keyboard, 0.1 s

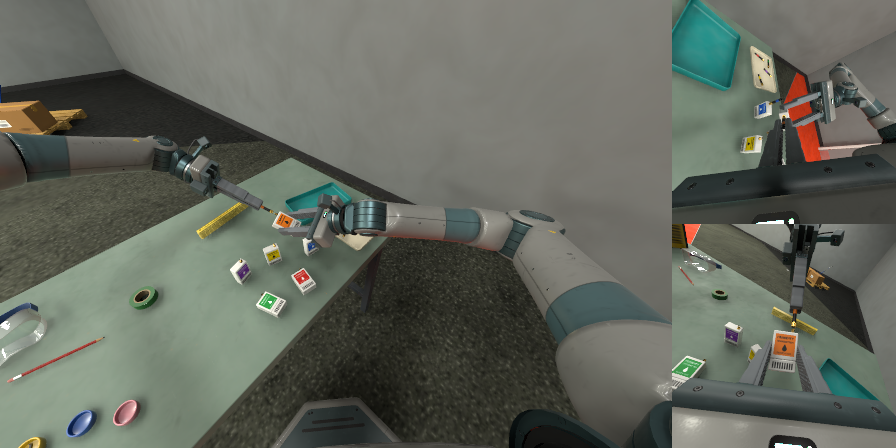R -137 454 449, -81 45 37, 30 -22 93, 44. L -220 408 479, 85 50 -16, 41 -82 -40, 6. Camera 611, 0 71 70, 100 0 0

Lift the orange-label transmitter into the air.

R> x10 L> d1 s1 x6
